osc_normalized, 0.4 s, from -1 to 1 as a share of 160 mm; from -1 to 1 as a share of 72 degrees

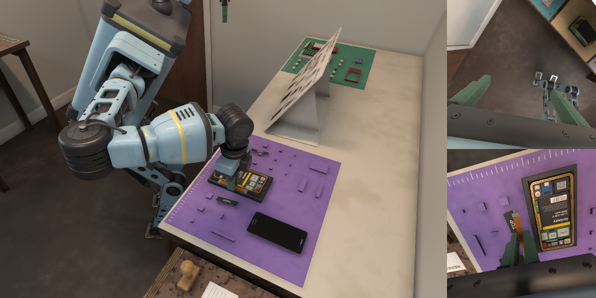R 361 -488 67, 0 -1 -100, 47 89 -1, 10. L 345 429 209, 0 0 -100, 0 -100 0, 110. Base. Camera 332 -1022 689, 0 74 -68, 100 0 0

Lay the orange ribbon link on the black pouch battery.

[0.074, 0.366, -0.095, 0.000, 0.000, 0.000, 0.83, 0.000, 0.000, 0.000, 0.000, 0.000, 0.000, -1.00, 0.000, 0.000, 0.000]
